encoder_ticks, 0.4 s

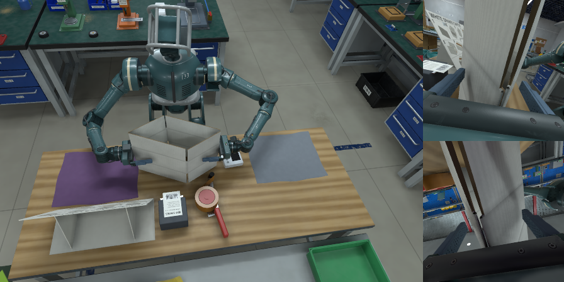R joints 38 43 -31 93 138 -70 -73, 463 -118 147, -7 100 -1, -100 -7 0, 110. L joints 72 62 -85 97 -2 52 -101, 472 133 154, 6 -100 0, -100 -6 0, 110. Torso joints 278. Base. Camera 1208 51 1167, -61 10 -79, 9 99 5
2478,2542,1692,3100,3619,1250,1215,110,2871,2754,1086,3148,2021,2641,896,110,278,0,0,2048

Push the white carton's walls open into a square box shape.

2485,2535,1685,3102,3613,1249,1223,110,2868,2757,1087,3156,2022,2631,894,110,278,0,0,2048
